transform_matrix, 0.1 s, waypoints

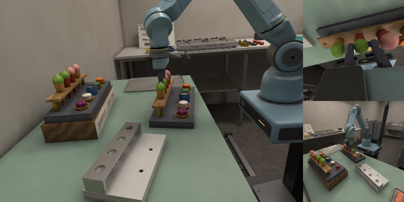R 536 104 972, -1 0 -100, -16 -99 0, 38. Base. Camera 529 814 1186, 6 -93 -37, -100 -4 -8
matrix: 0.987 -0.158 -0.007 0.536 -0.158 -0.987 0.002 0.104 -0.007 -0.001 -1.000 0.972; gripper: 0.038
base: 0.000 0.000 0.000

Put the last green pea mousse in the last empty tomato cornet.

matrix: 0.987 -0.158 -0.007 0.535 -0.158 -0.987 0.002 0.106 -0.007 -0.001 -1.000 1.001
base: 0.000 0.001 0.000
